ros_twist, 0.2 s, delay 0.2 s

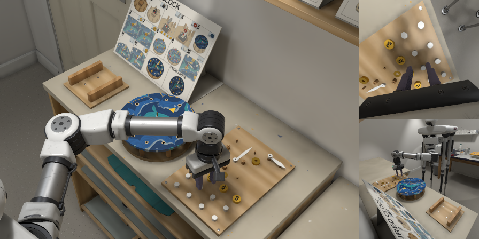R 739 -107 40, 0 -1 -100, -89 46 0, 34. Base. Camera 100 -437 1020, 58 39 -72, 57 -82 2

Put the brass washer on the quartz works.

twist: {linear: {x: 0.000, y: 0.000, z: 0.000}, angular: {x: 0.00, y: 0.00, z: 0.00}}
gripper: {position: 0.034}
cmd_vel: {linear: {x: 0.133, y: -0.031}, angular: {z: 0.00}}
